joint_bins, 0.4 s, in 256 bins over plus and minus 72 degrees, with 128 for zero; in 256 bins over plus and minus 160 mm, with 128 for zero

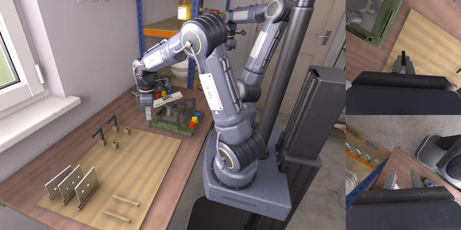R joints 46 -16 -5 101 -14 80 -85, 191 -484 1113, 0 0 -100, -58 82 0, 40. L joints -39 33 -15 96 -9 61 53, 434 36 996, -2 -3 -100, -37 93 -2, 11. Torso joints 514. Base. Camera 112 713 1482, 26 -80 -54, -95 -31 2

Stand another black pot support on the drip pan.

128 128 128 128 128 128 128 93 123 126 136 133 124 127 114 0 128 128 128 128
